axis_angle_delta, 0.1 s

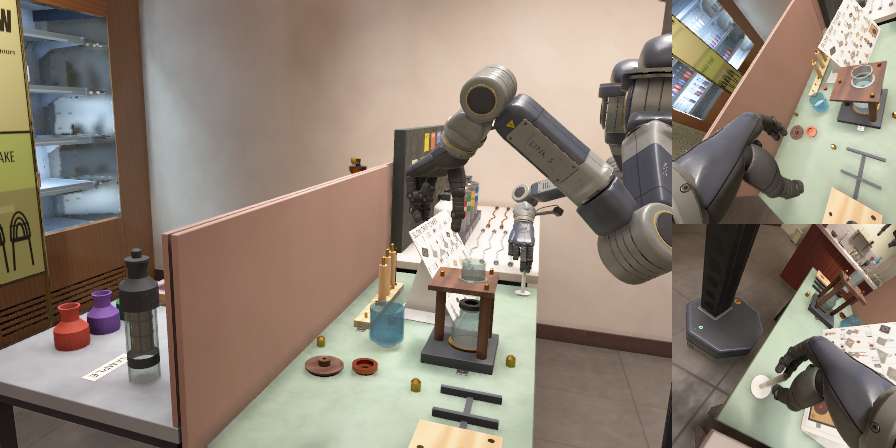R 281 -447 90, 0 0 -100, -3 100 0, 16, tips 15 31 124, 24 63 125, 6 62 125, -10 40 66, -21 39 60. L 419 368 382, 0 0 -100, -77 64 0, 74, tips 15 -2 124, 23 -91 125, 6 -91 125, -10 -41 66, -21 -39 59. Base. Camera 263 1254 559, 35 -91 -21, -93 -36 1

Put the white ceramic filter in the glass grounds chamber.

right position: 0.0 0.0 0.0; gripper: 0.9; thumb: 0.0 0.4 0.0; index: 0.0 -0.4 0.0; middle: 0.0 -0.5 0.0; little: 0.1 0.0 0.0
left position: 0.0 0.0 0.0; gripper: 7.3; thumb: 0.0 0.0 0.0; index: 0.0 0.0 0.0; middle: 0.0 0.0 0.0; ring: 0.0 0.0 0.0; little: 0.0 0.0 0.0
base: 0.0 0.0 0.0
